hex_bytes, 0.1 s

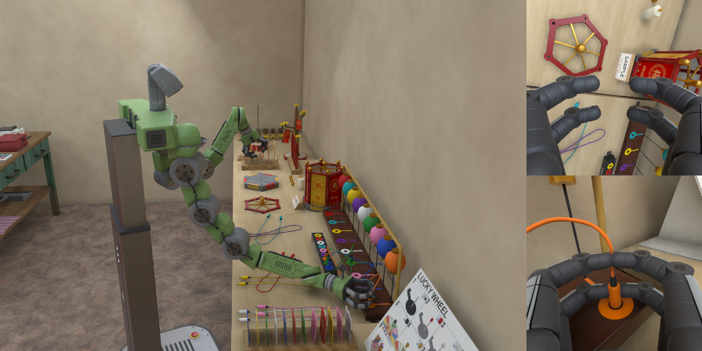R 378 956 1378, 80 -3 -60, -60 5 -80, 0, tips 18 -7 130, 18 4 130, -18 10 129, -18 -11 128. L -26 721 2292, 38 86 35, 84 -48 26, 28, tips 18 22 131, 18 -22 131, -18 -22 131, -18 22 131. Base. Camera 1019, 0 34 94, 100 0 0

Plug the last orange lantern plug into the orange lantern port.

81E7FE803800800800FFF8008008008008008008008008008008008007FE804806800800800C62800800800800800800800800800800800800800800800
